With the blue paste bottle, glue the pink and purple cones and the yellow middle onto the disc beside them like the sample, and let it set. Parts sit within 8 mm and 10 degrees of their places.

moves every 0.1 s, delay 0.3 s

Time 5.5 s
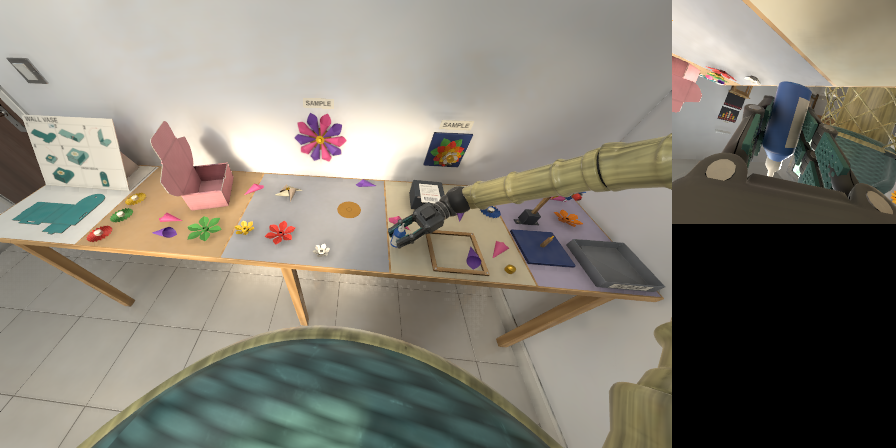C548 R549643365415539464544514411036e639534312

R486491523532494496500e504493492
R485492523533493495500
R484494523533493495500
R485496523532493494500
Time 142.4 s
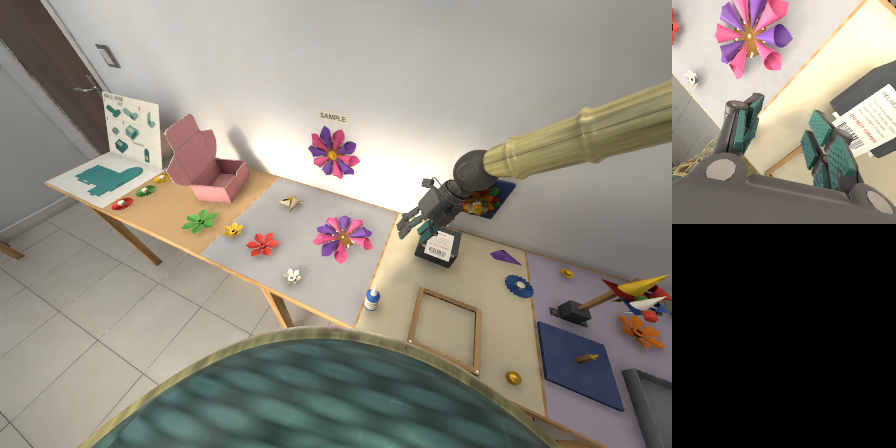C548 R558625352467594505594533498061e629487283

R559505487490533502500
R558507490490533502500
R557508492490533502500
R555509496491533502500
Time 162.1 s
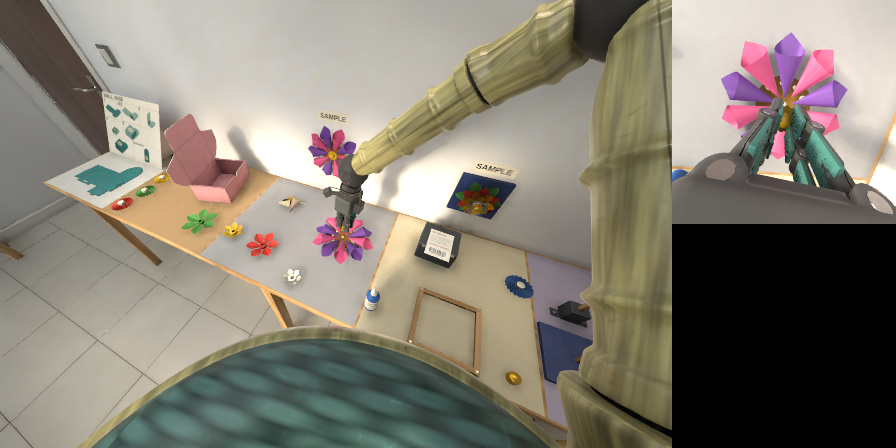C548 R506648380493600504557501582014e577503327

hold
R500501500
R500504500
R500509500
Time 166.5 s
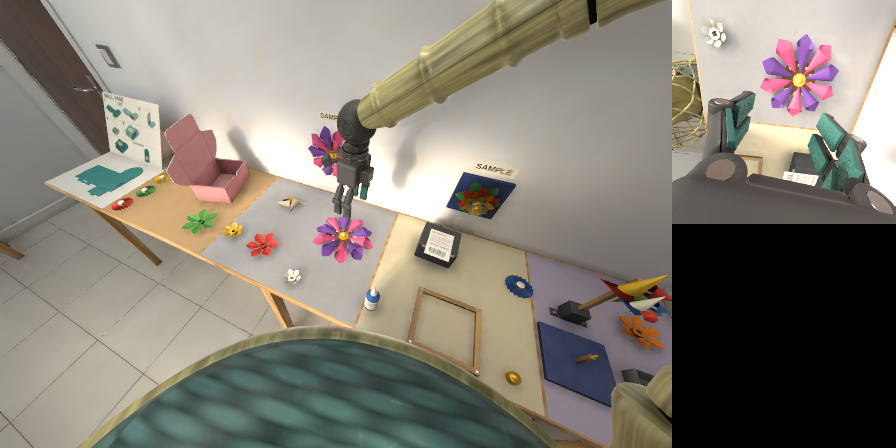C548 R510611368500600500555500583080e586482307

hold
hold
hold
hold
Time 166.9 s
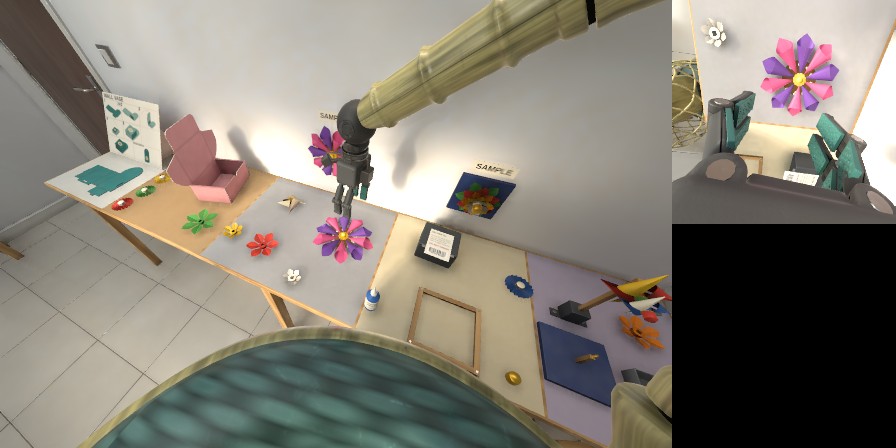C548 R510611368500600500555500583080e586482307

hold
hold
hold
hold
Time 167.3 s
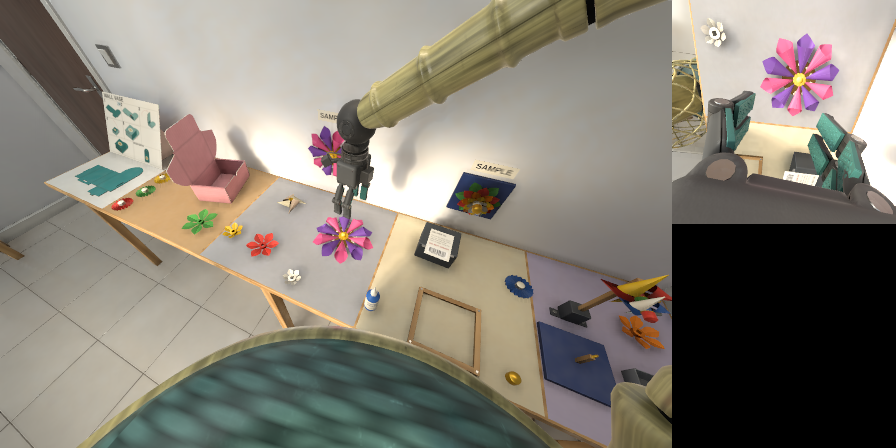C548 R510611368500600500555500583080e586482307

hold
hold
hold
hold
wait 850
done
